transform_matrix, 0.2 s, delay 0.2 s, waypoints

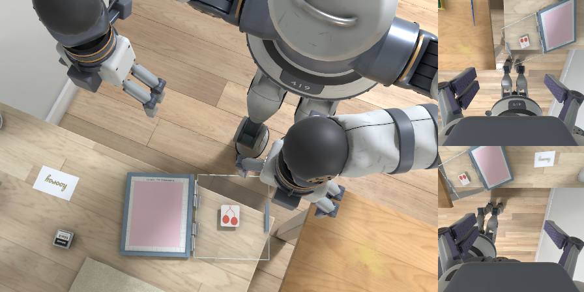R 306 -267 311, 0 0 -100, 0 -100 0, 120. L 342 31 272, 0 0 -100, 0 -100 0, 120. Camera 488 -16 925, -25 -11 -96, -39 92 0
right matrix: 1.000 0.001 0.000 0.306 0.001 -1.000 0.000 -0.267 0.000 0.000 -1.000 0.311; gripper: 0.120
left matrix: 1.000 0.001 0.001 0.342 0.001 -1.000 -0.001 0.031 0.001 0.001 -1.000 0.272; gripper: 0.120

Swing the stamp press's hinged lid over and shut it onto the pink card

right matrix: 1.000 0.001 0.000 0.312 0.001 -1.000 0.000 -0.251 0.000 0.000 -1.000 0.287; gripper: 0.080
left matrix: 1.000 0.001 0.001 0.343 0.001 -1.000 -0.001 0.051 0.001 0.001 -1.000 0.272
